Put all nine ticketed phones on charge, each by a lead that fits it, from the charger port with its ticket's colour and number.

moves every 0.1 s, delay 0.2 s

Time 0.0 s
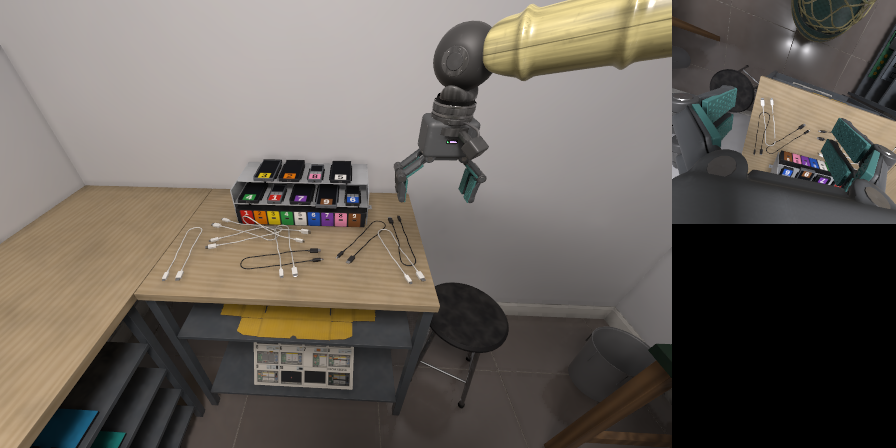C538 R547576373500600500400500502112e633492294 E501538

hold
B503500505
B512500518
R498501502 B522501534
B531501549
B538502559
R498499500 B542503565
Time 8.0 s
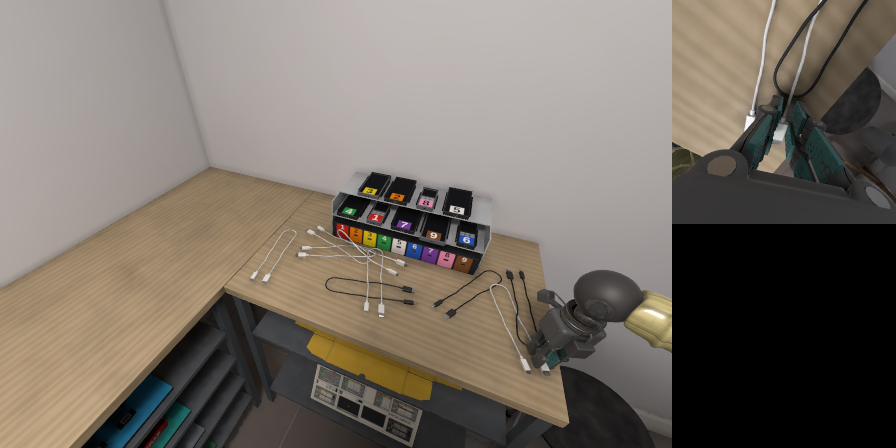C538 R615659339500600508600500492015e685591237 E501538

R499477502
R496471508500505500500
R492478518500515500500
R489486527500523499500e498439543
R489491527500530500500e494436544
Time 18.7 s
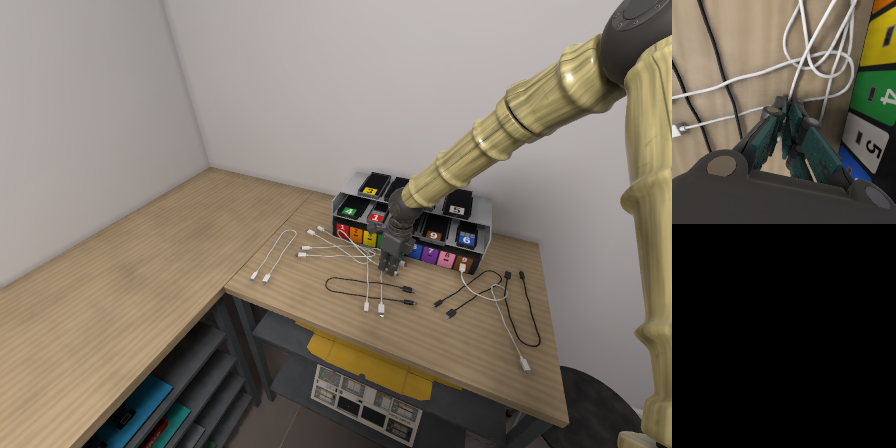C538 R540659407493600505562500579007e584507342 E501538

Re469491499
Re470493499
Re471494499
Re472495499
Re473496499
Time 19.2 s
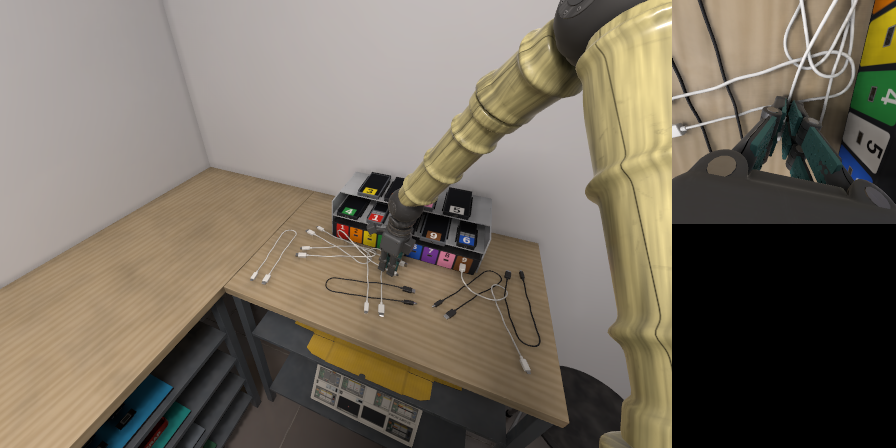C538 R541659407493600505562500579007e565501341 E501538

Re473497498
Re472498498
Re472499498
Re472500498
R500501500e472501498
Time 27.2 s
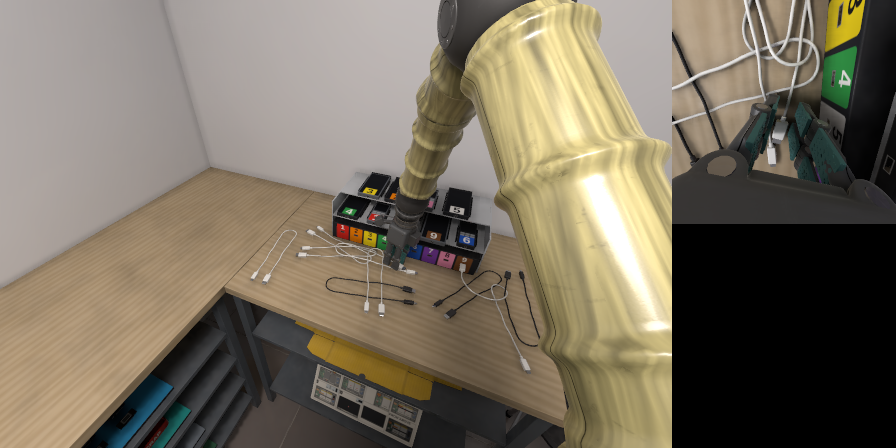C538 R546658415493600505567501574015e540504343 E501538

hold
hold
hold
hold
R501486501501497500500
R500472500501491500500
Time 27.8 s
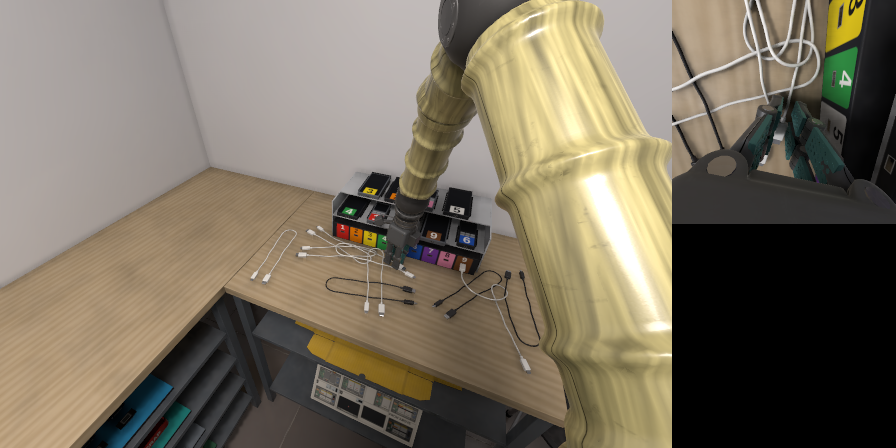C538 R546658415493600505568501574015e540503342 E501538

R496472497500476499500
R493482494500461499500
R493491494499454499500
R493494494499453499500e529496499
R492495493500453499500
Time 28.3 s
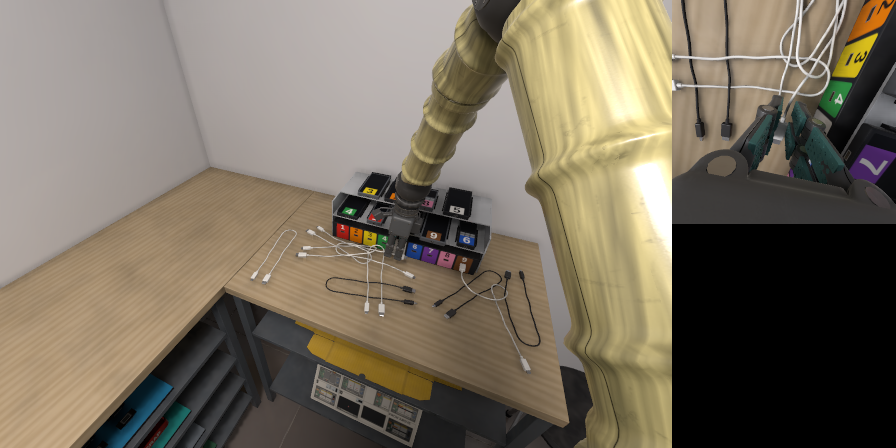C538 R544647413493600502521500598015e548496337 E501538

R492498492500454499500
R496504493500453499500
R500508494500453500500
R504510496501453500500e532511507
R506510500501456500500e529512507
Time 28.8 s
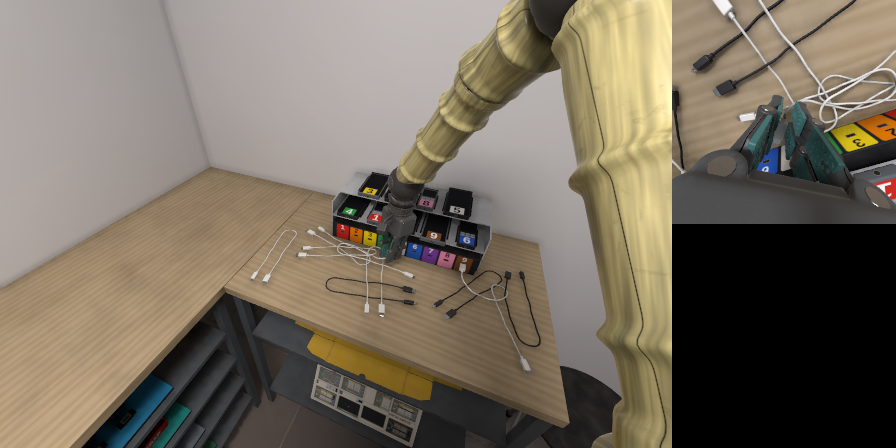C538 R542648409496600496437500577015e562497338 E501538

R508509510501471500500e521515509
R509506518500487499500e513515509
R506504513500496499500e507509506
R502501505e501502502
Re499499500
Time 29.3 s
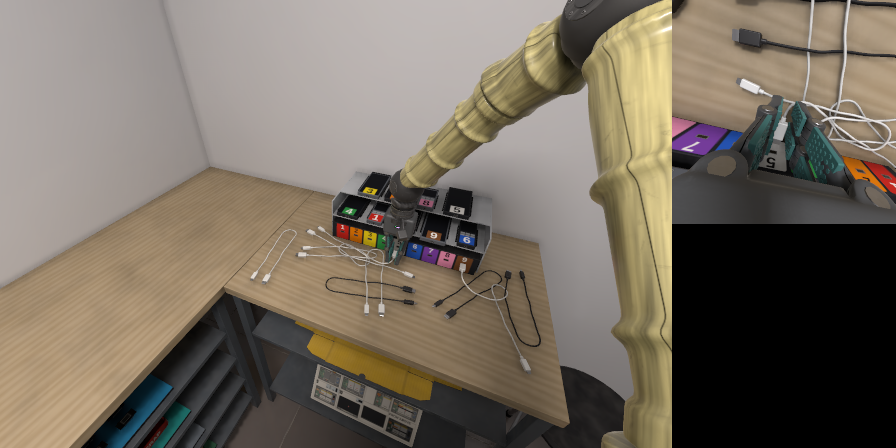C538 R546652414498600495409500541015e571503341 E501538

hold
hold
hold
R502499502
R503499504
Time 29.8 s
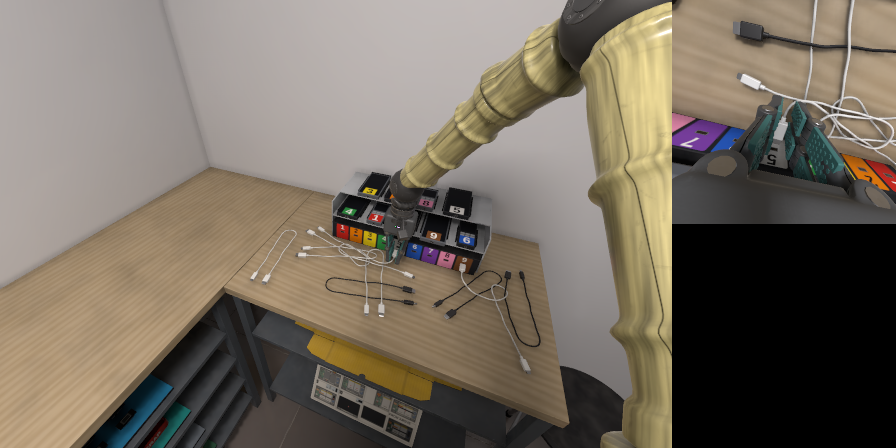C538 R546652414498600496409500541015e572504342 E501538

R503500505
R503501505
R502500505
R502500505
R502501505
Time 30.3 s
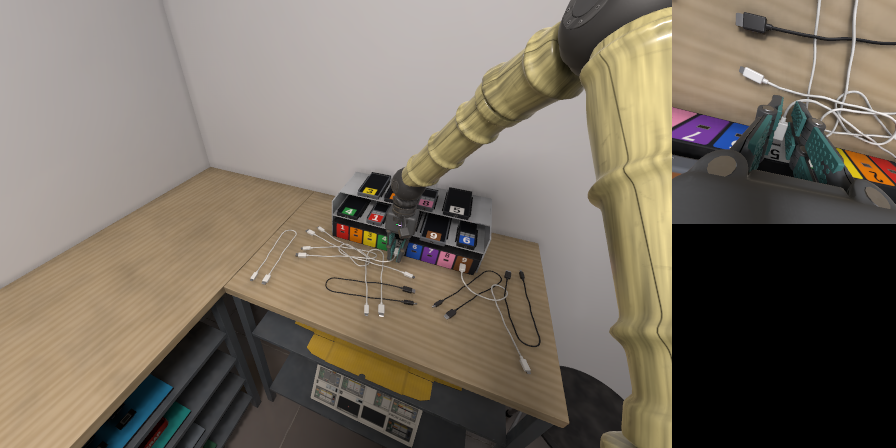C538 R547652416498600496409500541015e573505343 E501538

hold
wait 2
R502501505
R503501506
hold
hold
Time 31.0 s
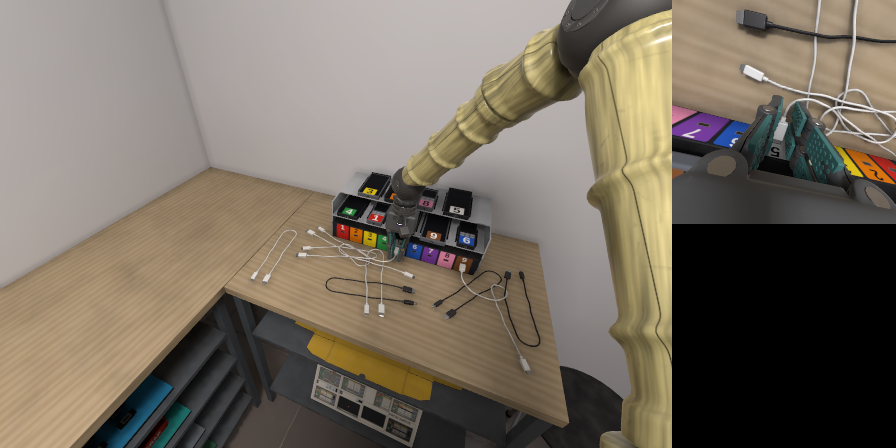C538 R547652417498600495409500541015e573506344 E501538

hold
R499501497
R496501490
R496500489
hold
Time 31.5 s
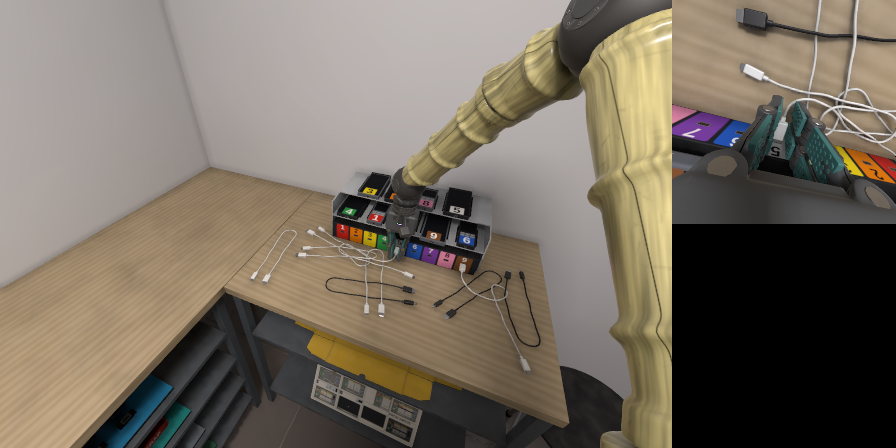C538 R547652416498600496409500541015e573505343 E501538

R500500500
hold
hold
hold
hold
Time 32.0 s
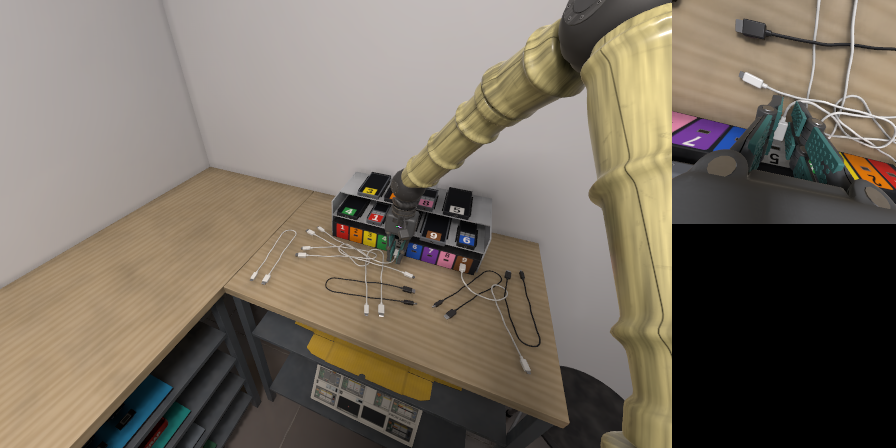C538 R546652414498600496409500541015e572504342 E501538

hold
R501502503
R501502505
R501502504
hold
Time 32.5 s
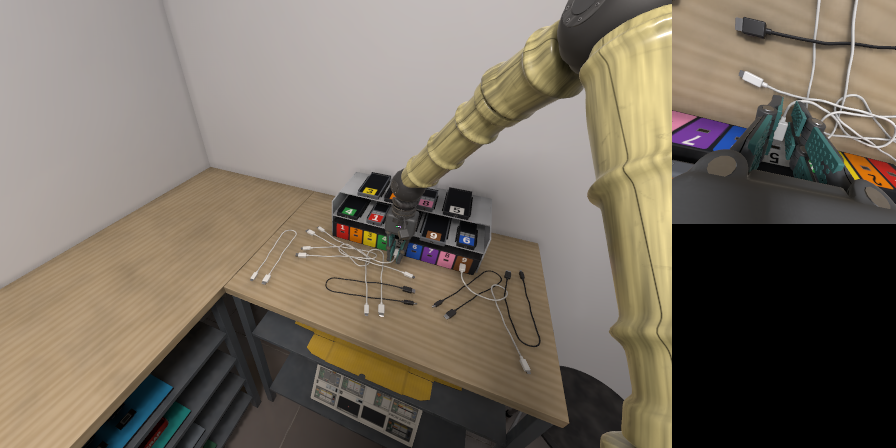C538 R547653416498600496409500541015e572505343 E501538

R501500502
R501499504
R502500506
R503500508
hold
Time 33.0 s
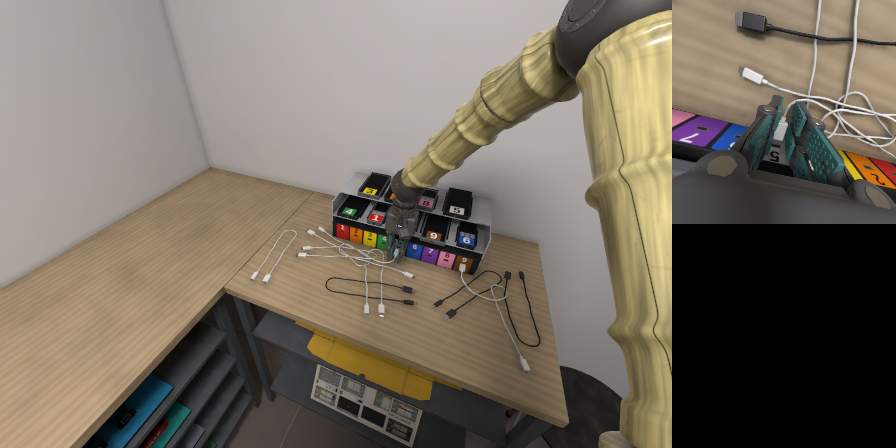C538 R547653416498600495409500541015e573506344 E501538

R503500508502500500500
hold
hold
R500500502
R498500496
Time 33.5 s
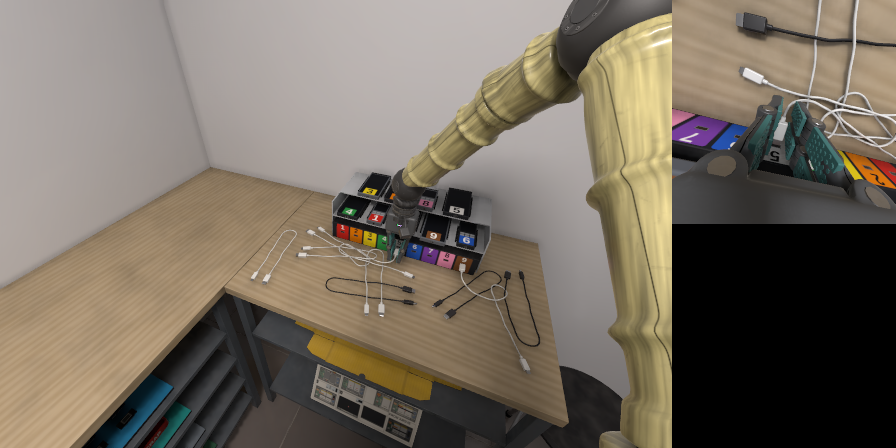C538 R547653417497600494409500541015e574506344 E501538

R498500496
hold
hold
hold
hold
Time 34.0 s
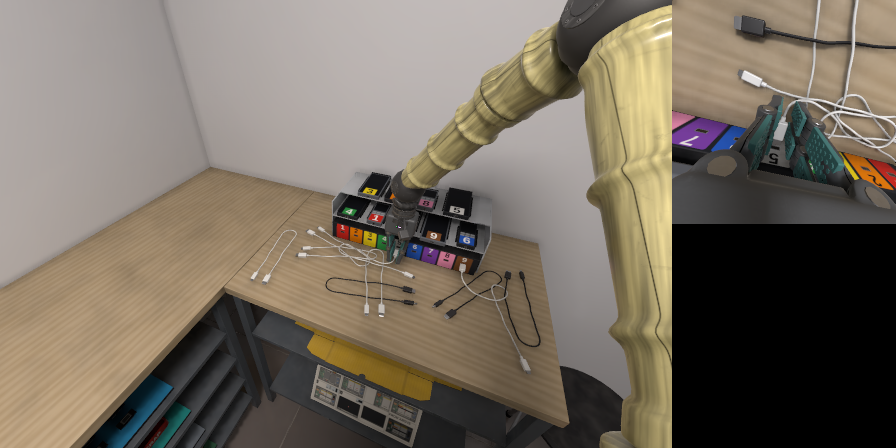C538 R547653415498600496409500541015e572505343 E501538

hold
hold
hold
R500498501
R500497501
hold
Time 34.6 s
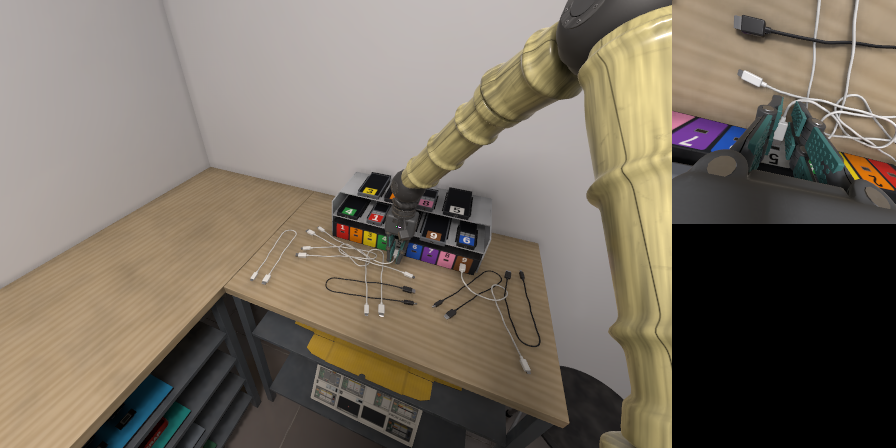C538 R547653415498600496409500541015e572505343 E501538

R500499500
R501499502
R502500504
R502500505
R502500505
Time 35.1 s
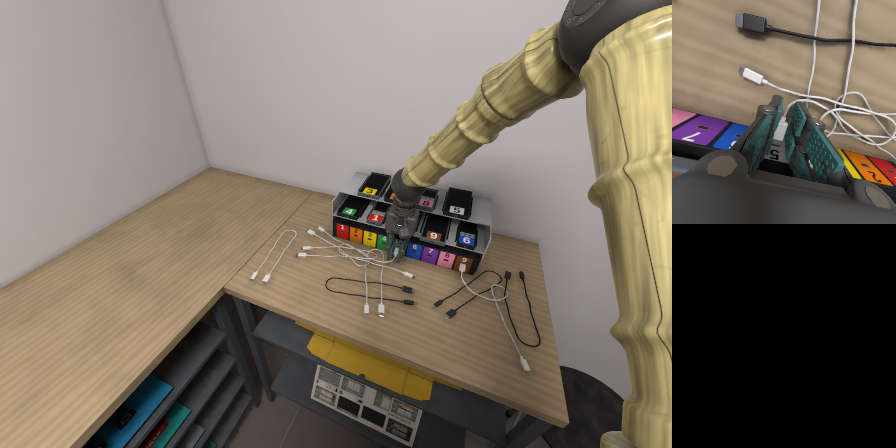C538 R547652416498600496409500541015e573505343 E501538

hold
R502500504
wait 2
R502500505
R503500506
hold
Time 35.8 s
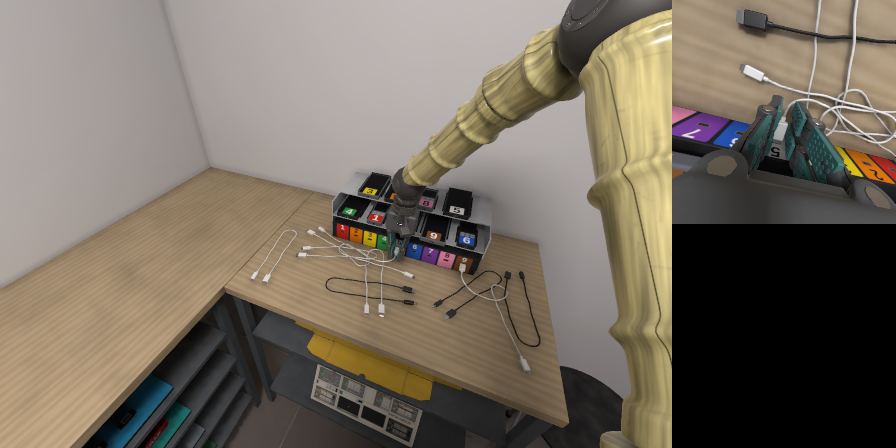C538 R547652417498600495409500541015e573506343 E501538

R503501506
hold
hold
R503501507
R504501509
R505501510
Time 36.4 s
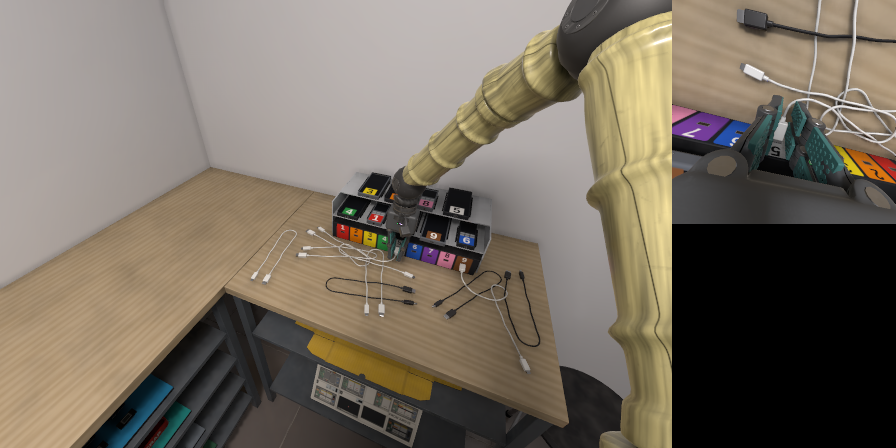C538 R548652418498600495409500541015e573506344 E501538

R505501511
hold
hold
R502501504
R501501501
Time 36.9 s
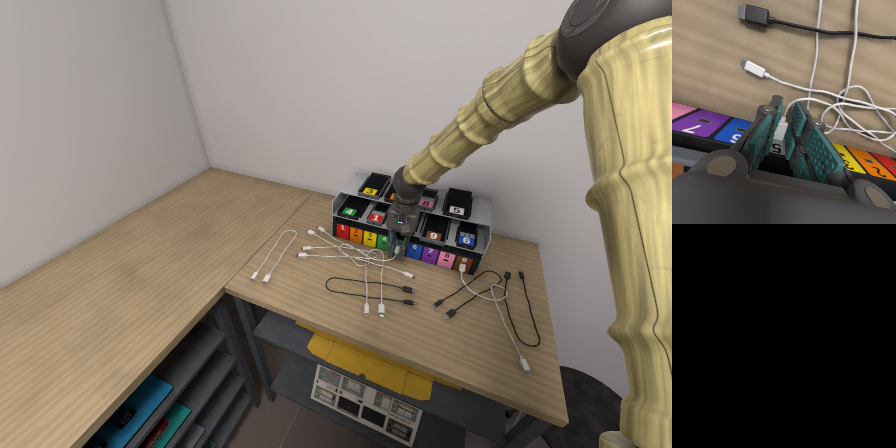C538 R548652419497600494409500541015e574507345 E501538

R500501500
hold
hold
R502500503
R503500506
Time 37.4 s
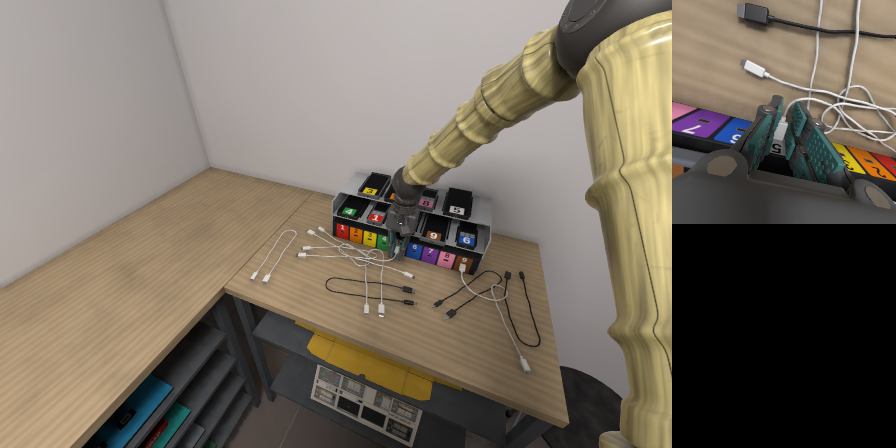C538 R548652418498600495409500541015e573506344 E501538

R504500508
R504500509
R504501510
R504501509
R502501505
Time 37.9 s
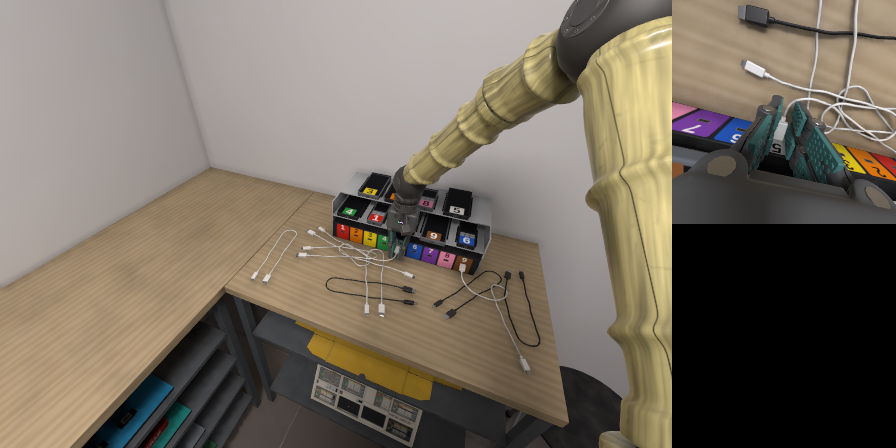C538 R548652419497600493409500541015e574507345 E501538

R501501501
R500501500
hold
hold
hold
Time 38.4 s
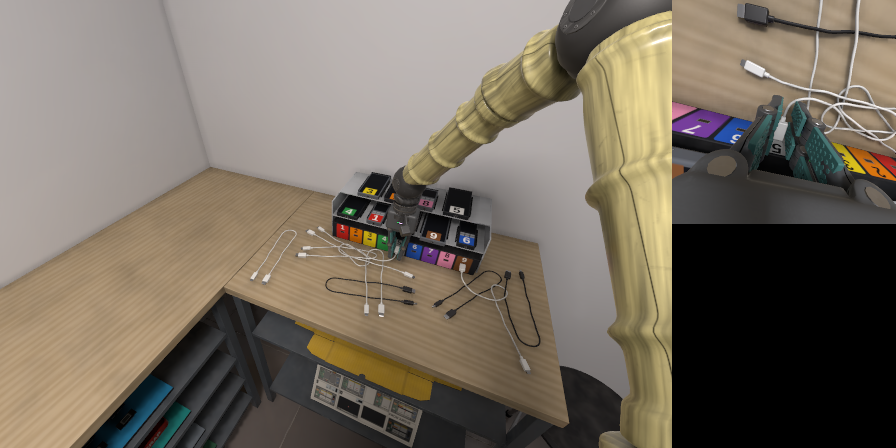C538 R548652418498600495409500541015e573506344 E501538

R500500500
hold
hold
R500500500500500500510
R500500500500500500508
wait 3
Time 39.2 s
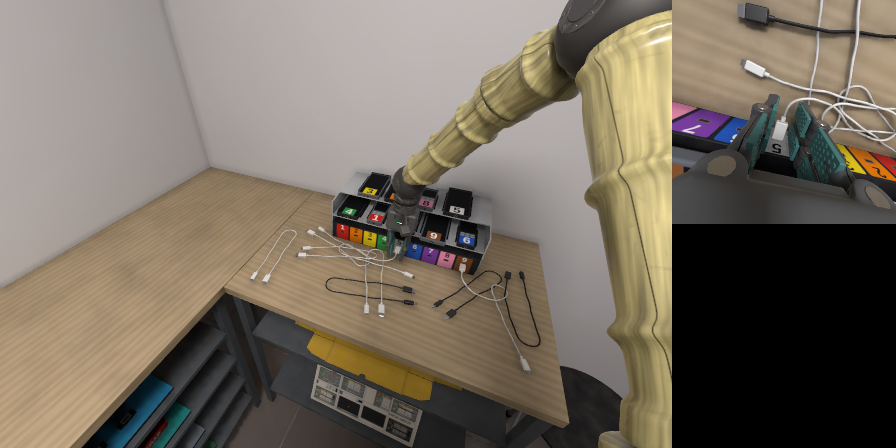C538 R548652418498600495409500541024e573506344 E501538

hold
R500500500500500500477
hold
hold
hold
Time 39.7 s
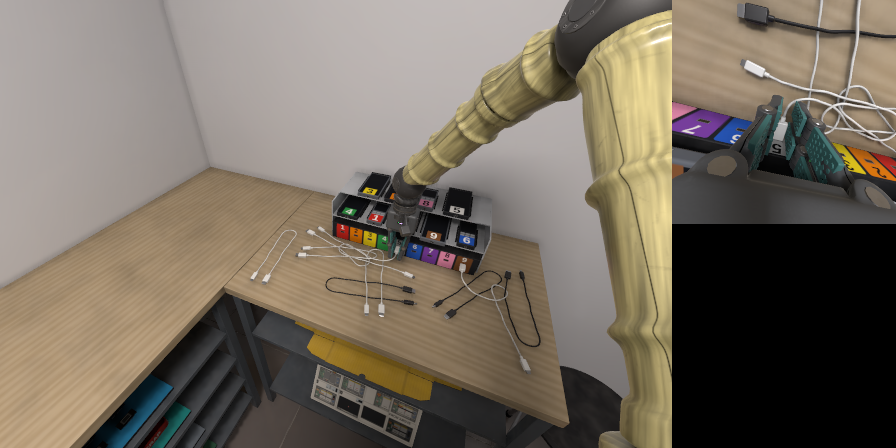C538 R548652418498600495409500541015e573506344 E501538

hold
hold
R501500503
R503500507
R504500509501500500500
R504500510
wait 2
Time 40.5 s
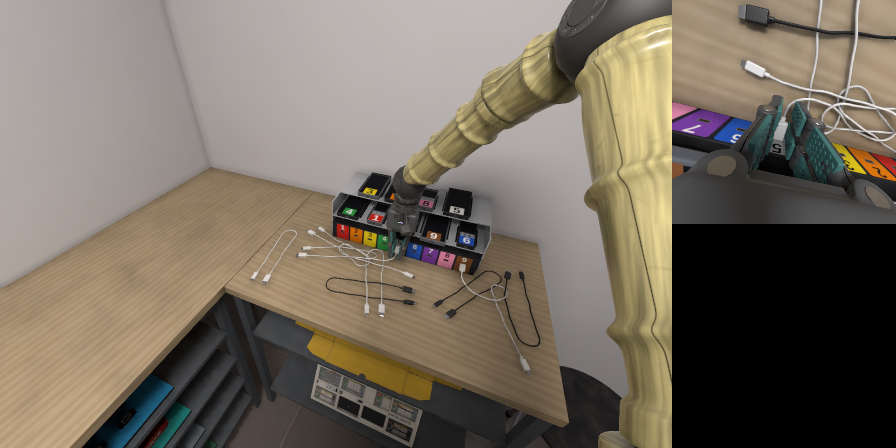C538 R548652419497600494409500541015e574507345 E501538

R502501505
R501501501
R500500500
hold
hold
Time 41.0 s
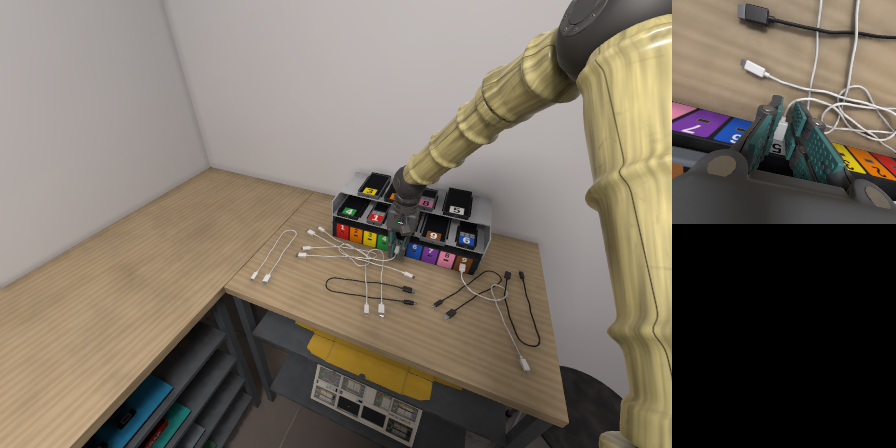C538 R548652418497600495409500541015e573506344 E501538

R500500501500500500510
R500500501500500500506
R500500500
hold
R499490497e502493494
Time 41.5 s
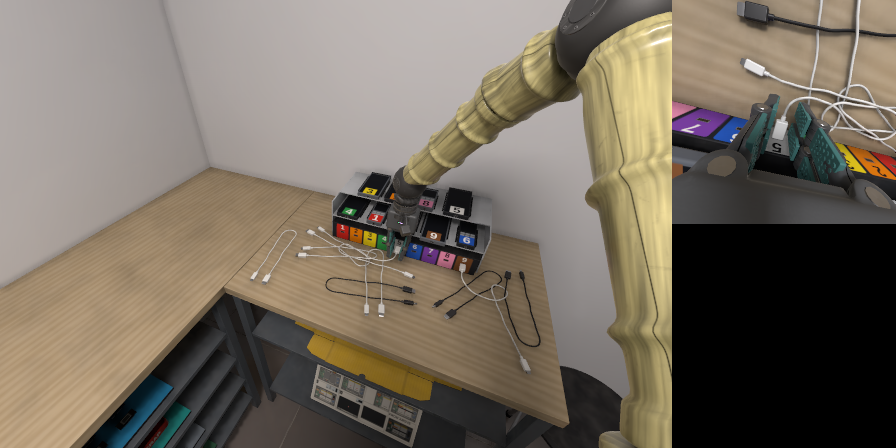C538 R548652418498600495409500541021e573506344 E501538

R497474493e503482486
R487468487501497500500e498477483
R471475482500493500500e489480486
R458488489499487499500e482493497
R450496506499480500500e480507509
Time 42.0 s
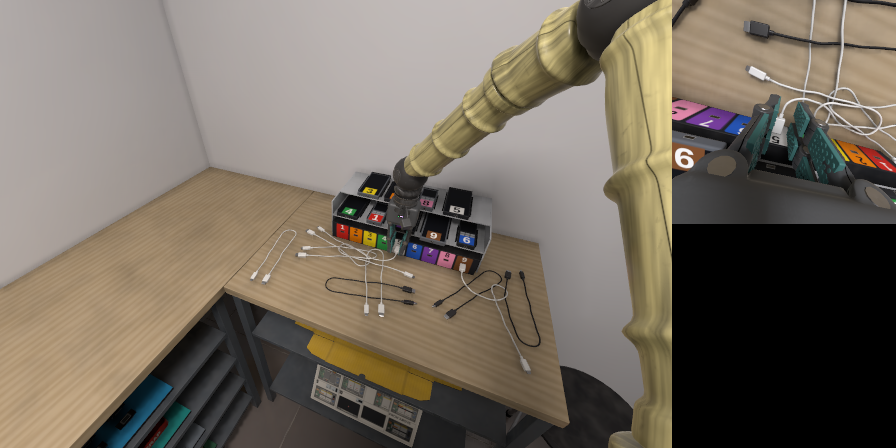C538 R545643415498600496408499539021e573499339 E501538

R448500519499474500500e481519517
R447501523499471500500
R448500524499470500500
R447499525499469501500
R448500525499469501500
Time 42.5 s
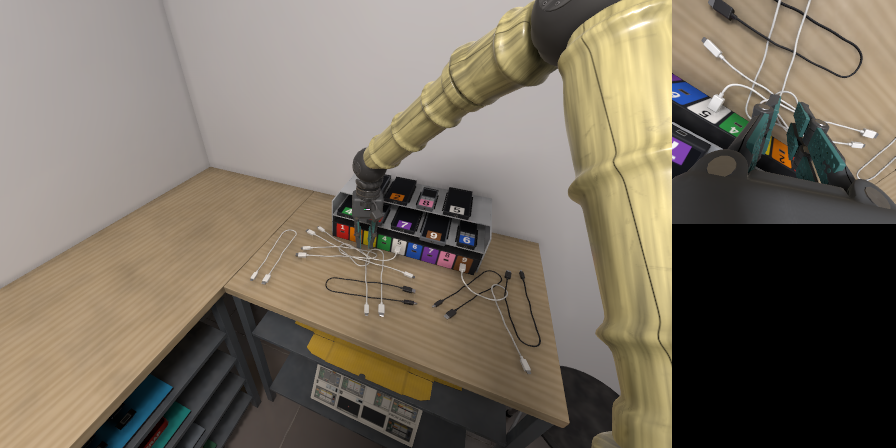C538 R517640420501600494400500495021e560506345 E501538

R448501526500469500500
R450500530500470500500
R453500536500471500500
R471501544500474500500e478546519
R496503552501480500500e488549519
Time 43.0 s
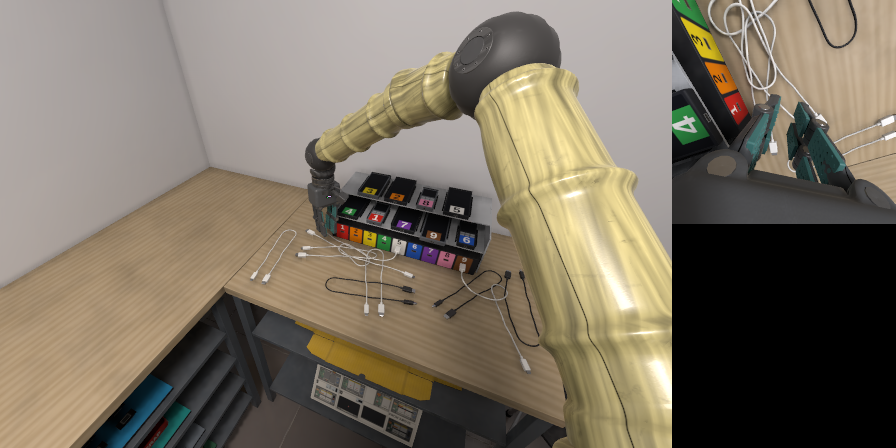C538 R492640434505600493416500445021e548521354 E501538

R511514545501487501500
R509534524501493501500
R506539506
R508529497
R511514496
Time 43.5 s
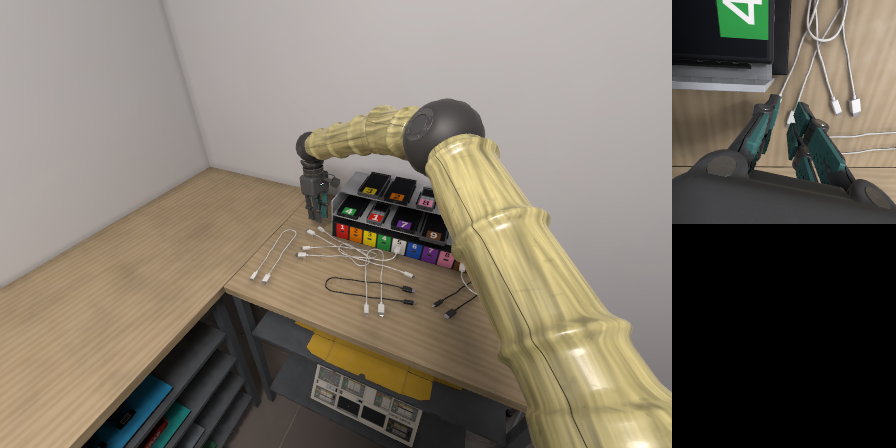C538 R487647455506600494439499421021e540546363 E501538

hold
hold
hold
hold
R502501501495500493500
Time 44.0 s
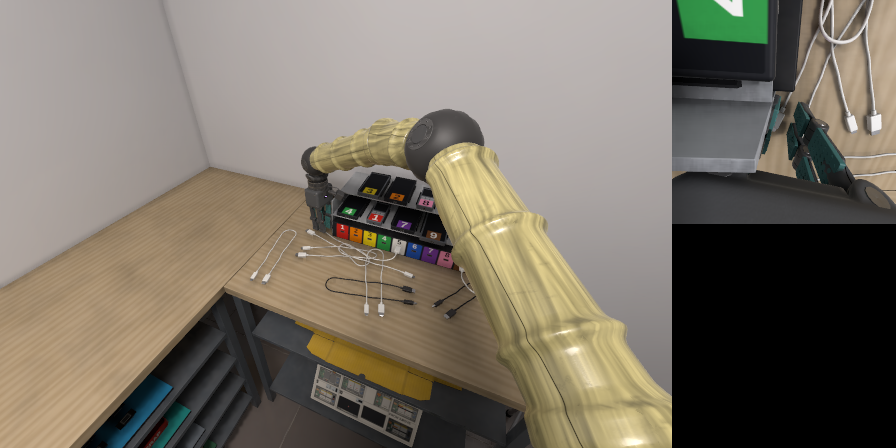C538 R490655454506600495439500421021e542548363 E501538

R502502503490500486500
R500504503489500485500
R501505501491500488500
R502506500495500493500
R502508499
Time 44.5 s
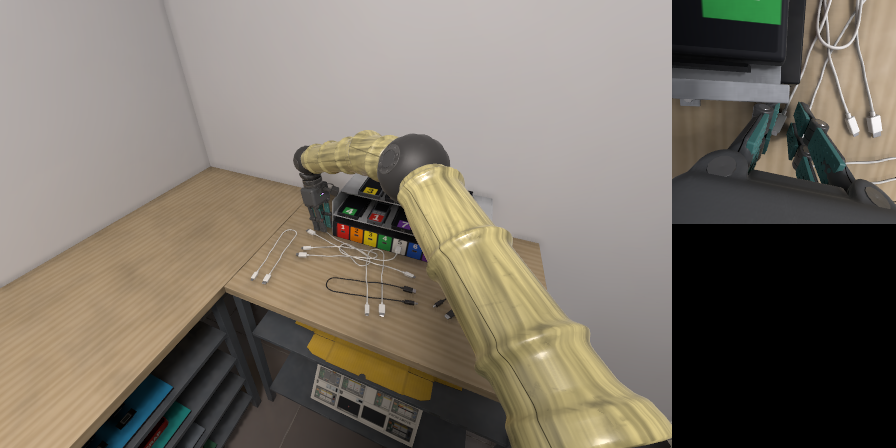C538 R490656455523596482439499421021e527564364 E501538

R502507499
R502506499
hold
hold
R502504499499501499490
